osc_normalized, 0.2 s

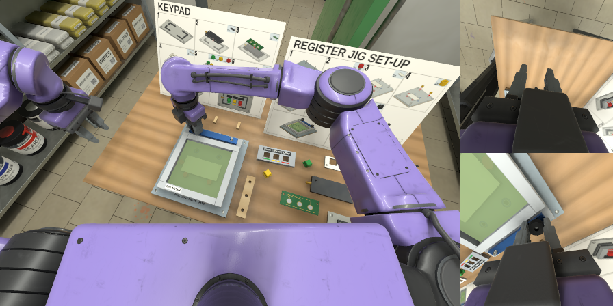R 454 117 940, 0 0 -100, 71 71 0, 28. L 389 375 1012, 0 0 -100, 95 -30 0, 36. Base. Head 0 64. Camera 112 0 1447, 44 0 -90, 0 -100 0

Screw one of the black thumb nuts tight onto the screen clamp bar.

[0.000, 0.003, 0.000, 0.000, -0.001, -0.651, 0.56, 0.000, 0.000, 0.000, 0.000, 0.000, 0.000, 0.24, 0.000, 0.000, 0.000, 0.000, 0.000]
